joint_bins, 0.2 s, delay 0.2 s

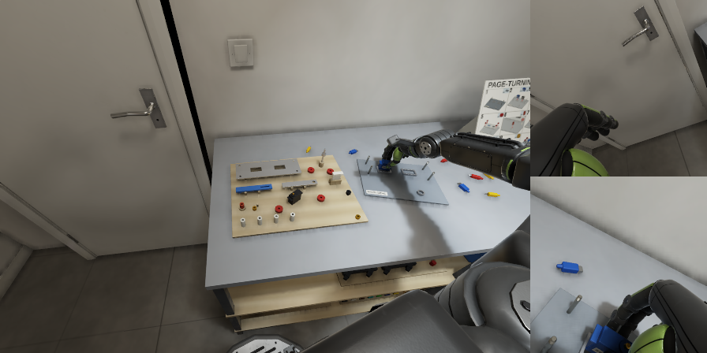R joints 85 84 -112 68 83 -23 29, 459 -678 51, 13 0 -99, 84 -53 11, 16, tips 15 31 124, 24 61 125, 6 61 125, -10 43 56, -22 42 51. L joints -2 120 34 125 104 -70 51, 378 272 375, 0 0 -100, -100 0 0, 96, tips 15 12 123, 21 -106 124, 4 -106 125, -13 -107 122, -28 -104 102. Torso joints 407. Base. Head -23 46. Camera 95 -33 577, 64 -27 -72, -39 -92 0

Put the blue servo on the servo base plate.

128 128 128 128 128 128 128 2 128 128 128 128 128 128 128 128 128 128 128 128 128 128 128 128 128 128 128 128 128 128 255 128 128 128 128 128 128 128 128 128 128 128 128 128 128 128 128 128 128 128 128 128
